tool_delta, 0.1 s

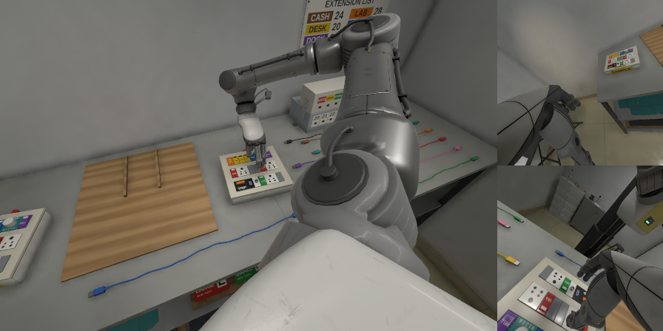R 26 504 535, 0 100 1, 27 1 -96, 72, tips 11 7 134, 25 95 136, 7 95 136, -11 43 72. L -621 332 -312, 0 100 0, 79 0 -61, 104, tips 9 10 133, 25 -112 135, 6 -113 135, -11 -113 131. Base. Head -52 46. Camera 642, 0 72 69, 100 0 0

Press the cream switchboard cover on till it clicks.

R499541469499500500507t500496500i500503500m500503500r500500500 L500501500500500500500 B500500500 E501500
